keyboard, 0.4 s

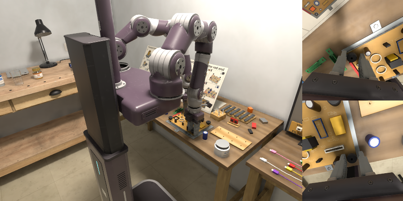R 190 640 849, 1 100 1, 55 0 -84, 33. L 184 637 1064, 0 100 1, -6 1 -100, 34. Base. Camera 678, -2 47 88, 100 5 0

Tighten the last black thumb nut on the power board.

R> a1 x33 L> f1 x34
